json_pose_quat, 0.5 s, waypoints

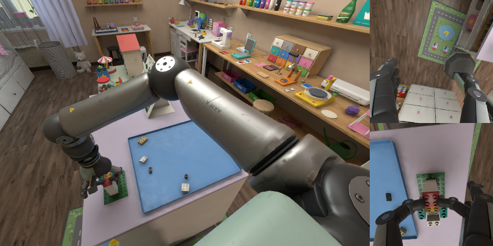R 506 73 108, 0 1 -100, 15 99 1, 18, tips 0 -19 128, 23 78 145, 0 16 129, -23 78 145. L 420 557 331, 0 0 -100, 0 -100 0, 126, tips 0 76 145, 23 -74 147, 0 -74 147, -23 -74 147. Base. Head -32 43. Camera 123 -40 675, 62 -38 -69, -52 -85 0
{"right": {"position": [0.506, 0.073, 0.108], "rotation": [0.001, -0.077, -0.997, -0.004], "gripper": 0.018, "thumb": [0.000, -0.019, 0.128], "index": [0.023, 0.078, 0.145], "middle": [0.000, 0.016, 0.129], "ring": [-0.023, 0.078, 0.145]}, "left": {"position": [0.420, 0.557, 0.331], "rotation": [0.001, 1.000, 0.000, -0.001], "gripper": 0.126, "thumb": [0.000, 0.076, 0.145], "index": [0.023, -0.074, 0.147], "middle": [0.000, -0.074, 0.147], "ring": [-0.023, -0.074, 0.147]}, "base": [0.000, 0.000, 0.000], "head": [-0.550, 0.759]}

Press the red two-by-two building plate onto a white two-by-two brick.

{"right": {"position": [0.507, 0.074, 0.111], "rotation": [0.002, -0.077, -0.997, -0.003], "gripper": 0.020, "thumb": [0.000, -0.020, 0.128], "middle": [0.000, 0.018, 0.130]}, "left": {"position": [0.422, 0.557, 0.331]}}
